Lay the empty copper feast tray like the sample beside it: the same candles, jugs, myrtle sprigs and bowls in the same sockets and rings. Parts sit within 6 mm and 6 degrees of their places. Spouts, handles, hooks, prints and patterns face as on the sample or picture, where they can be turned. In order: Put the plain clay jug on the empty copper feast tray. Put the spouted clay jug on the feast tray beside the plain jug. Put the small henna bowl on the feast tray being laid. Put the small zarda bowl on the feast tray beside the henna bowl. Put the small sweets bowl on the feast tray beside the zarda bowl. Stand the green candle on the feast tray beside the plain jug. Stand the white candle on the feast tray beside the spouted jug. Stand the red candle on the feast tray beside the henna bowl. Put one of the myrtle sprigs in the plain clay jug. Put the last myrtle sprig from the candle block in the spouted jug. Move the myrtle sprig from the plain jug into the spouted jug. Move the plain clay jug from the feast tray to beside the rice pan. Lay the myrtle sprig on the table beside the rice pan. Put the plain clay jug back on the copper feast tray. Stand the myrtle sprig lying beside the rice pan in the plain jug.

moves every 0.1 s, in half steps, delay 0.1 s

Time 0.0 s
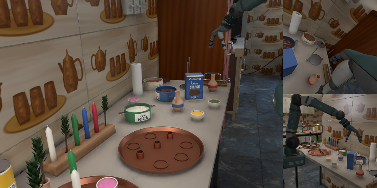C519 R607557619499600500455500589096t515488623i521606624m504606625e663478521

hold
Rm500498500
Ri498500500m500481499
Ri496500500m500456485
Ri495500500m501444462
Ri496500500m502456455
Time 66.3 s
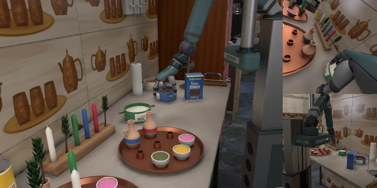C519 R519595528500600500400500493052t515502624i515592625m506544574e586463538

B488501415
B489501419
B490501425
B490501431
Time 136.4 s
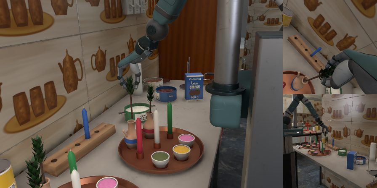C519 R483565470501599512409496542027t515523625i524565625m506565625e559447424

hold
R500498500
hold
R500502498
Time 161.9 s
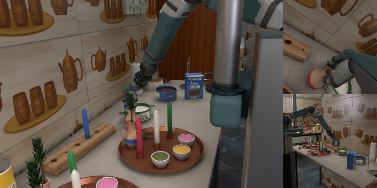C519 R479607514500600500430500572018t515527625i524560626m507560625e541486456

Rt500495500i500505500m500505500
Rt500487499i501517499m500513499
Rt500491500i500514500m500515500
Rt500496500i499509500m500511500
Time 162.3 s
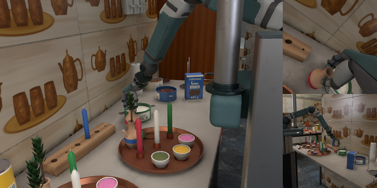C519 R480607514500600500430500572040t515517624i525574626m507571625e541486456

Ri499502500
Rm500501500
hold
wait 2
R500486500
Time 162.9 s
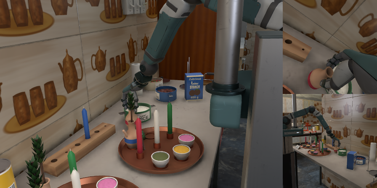C519 R479607514500600500430500572043t515518625i524576626m507576625e541486456

R500470500
R500442500
R502422500
R500404500
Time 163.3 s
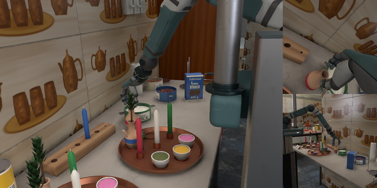C519 R479599515500600500430500572043t515518625i524576626m507576625e542482455

R500400500
R500398500
R500398500
R500402500
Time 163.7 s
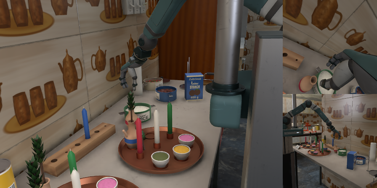C519 R479575515500600500430500572043t515518625i524576626m507576625e549466448

R502410500
R500432500
R500456500
R500480500
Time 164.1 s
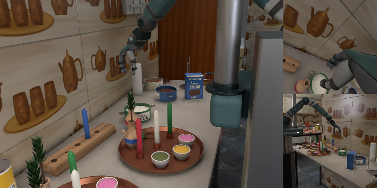C519 R480561514500600500430500572043t515518625i524576626m507576625e553460443

R500494500
hold
hold
B502500499
B507500497
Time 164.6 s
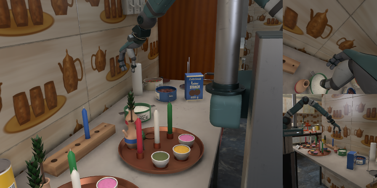C519 R480560514500600500430500572043t515518625i524576626m507576625e554459443

B516500493
B525500489
B533500485
B540499482
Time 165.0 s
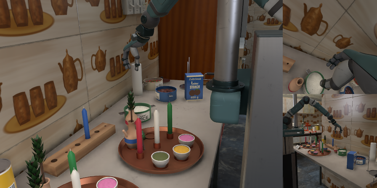C519 R485560523500600500432500573043t515518625i524576626m507576625e556459449

B548499479
R502500502 B554499478
R503500504 B560499476
B565498473
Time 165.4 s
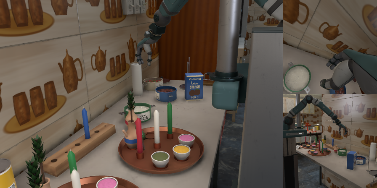C519 R503560553500600500437500578043t515518625i524576626m507576625e570459475

B569498471
B571498471
B573498470
B574498469
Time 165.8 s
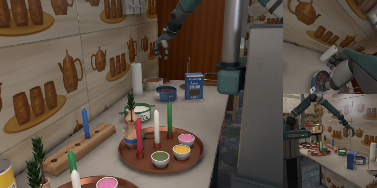C519 R528560587500600500444500583043t515518625i524576626m507576625e589459504

B574498469
B573498469
B572498470
B568498472
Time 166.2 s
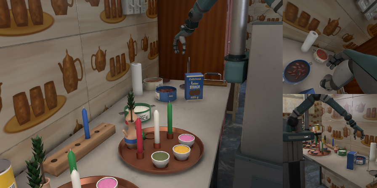C519 R554560617500600500451500587043t515518625i524576626m507576625e605459525

B564498474
B558498476
B553499479
B546499482
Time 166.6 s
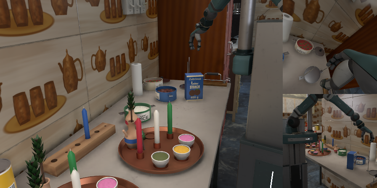C519 R584560645500600500458500591043t515518625i524576626m507576625e630459553

B539499484
B531499486
B523499491
R497498496 B515500495
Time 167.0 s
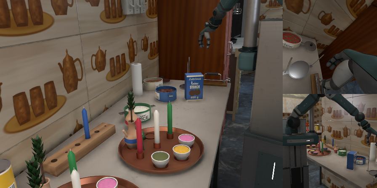C519 R600560659500600500462500593043t515518625i524576626m507576625e641459564

hold
B502500504
B501500510
B503500519
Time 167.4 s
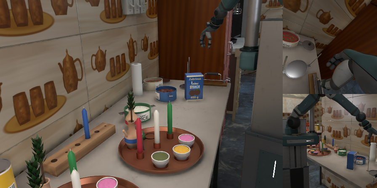C519 R598560659500600500461500592043t515518625i524576626m507576625e642459566

B505500528
R500500500 B506500537
R498500498 B507500545
B508500552
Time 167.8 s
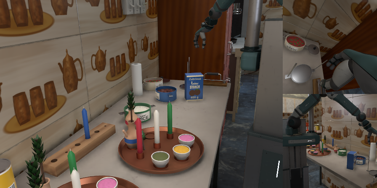C519 R584560654500600500452500588043t515518625i524576626m507576625e637459566

B510500559
B511500566
R500500500 B512500571
B513500576
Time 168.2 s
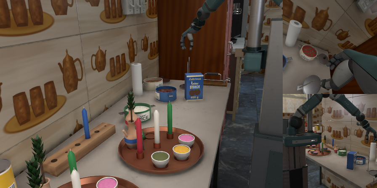C519 R563560645500600500439500579043t515518625i524576626m507576625e630459565

R498500498 B513501580
B514501585
B514501587
B514501588
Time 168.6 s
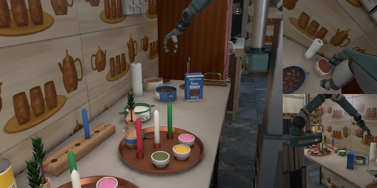C519 R535560624500600500423500563043t515518625i524576626m507576625e619459562

B514501589
B515501588
B515501588
B514501587
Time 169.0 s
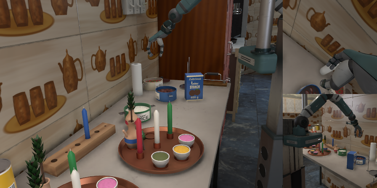C519 R511560595500600500409500542043t515518625i524576626m507576625e608459556

B514501584
B513501580
B512501575
B511501570
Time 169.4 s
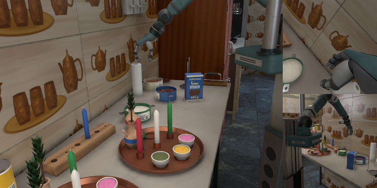C519 R496560563500600500402500520043t515518625i524576626m507576625e598459548

B511501564
B510500557
B509500550
R502498502 B507500542
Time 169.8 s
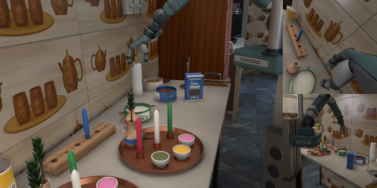C519 R489560538500600500400500502043t515518625i524576626m507576625e593459540

R502498502 B506500535
B504500526
R500500502 B503500518
B502500509
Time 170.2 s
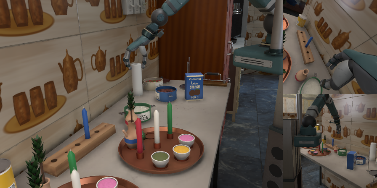C519 R488560523500600500400500492043t515518625i524576626m507576625e590459535

R500500502
hold
hold
hold
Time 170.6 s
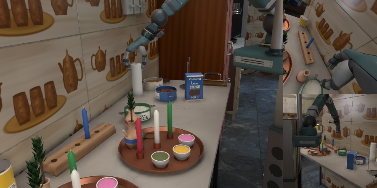C519 R488560523500600500400500492043t515518625i524576626m507576625e590459535

R501502487t500499500i500501500 B500500500
R502506471498498498500
R505514446496496499500
R505522425496494499500
R507530415493494497500
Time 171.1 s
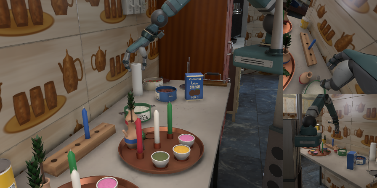C519 R488562515501600498401500490044t515517625i524576626m507576625e589461531

R505536415493496497500
R506548421491500498500
R505558425489502498500
R505570438489504496500
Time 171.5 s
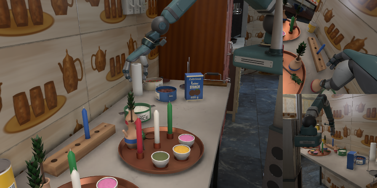C519 R489571498503600493401502487044t515517625i524576626m507576625e585467524

R506578450489506496500
R505584464491508498500
R503590475491506498500
R501592484
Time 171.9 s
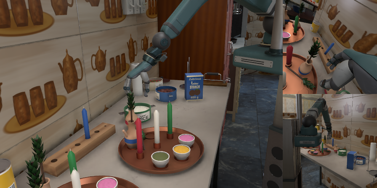C519 R490585489505599487400503491044t515517625i524577626m507576625e580474520

R502594489
R501592496
R502586500
R500566500
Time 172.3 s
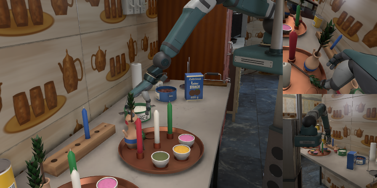C519 R490606486505599485400504493044t515517625i524577626m507576625e573491517

R500544500
R500520500
R502506502
hold
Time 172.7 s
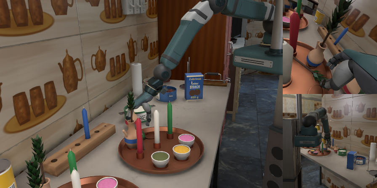C519 R490615486505599485400504493044t515517625i524577626m507576625e571495516

hold
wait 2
R500514500
R500528500
R500540500
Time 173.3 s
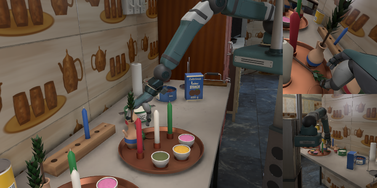C519 R490615486505599485400504493044t515517625i524577626m507576625e571496516

R500544500
R500544502
R500536502
R500520502
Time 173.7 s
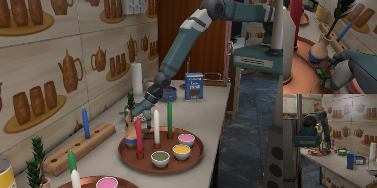C519 R490625486505599485400504493044t515517625i524577626m507576625e569505516

hold
hold
Rt500506500i500494500m500495500
hold
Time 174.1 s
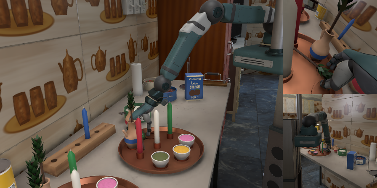C519 R490627486505599485400504493043t515518625i524576626m507575625e569505516

Ri500494500m500495500
Rt500505500i500494500m500495500
Rt500505500i500494500m500495500
Rt500505500i500494500m500495500
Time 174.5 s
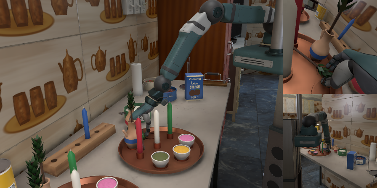C519 R490627486505599485400504493030t515524625i524569626m507569625e569505516

Rt500501500m500495500
Ri500499499m500495500
Rt501506499i499497499m500499500
hold
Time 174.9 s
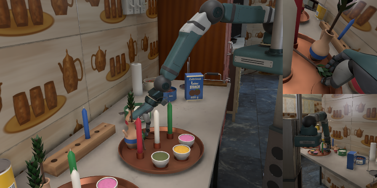C519 R490627486505599485400504493027t515524625i524566625m507565626e569505516

Rt501508498i499497499
Rm500499499
Rt500506499m499498499
hold
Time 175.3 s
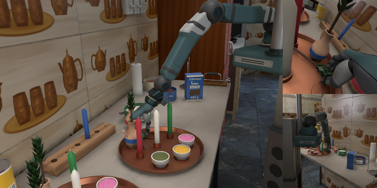C519 R490627486505599485400504493026t515526624i524567625m507566625e569505516

hold
R500490502i500496500
R501478504
R502468508500502500500t501506499
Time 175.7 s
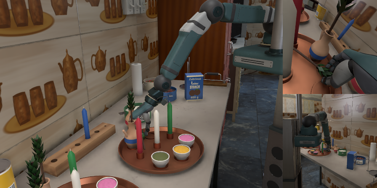C519 R490625487505599485400504493026t515526625i524566626m506566625e569505516

R502462512m500497499
R501458514500502500500
R501458516500502500500
R505454523500504500500
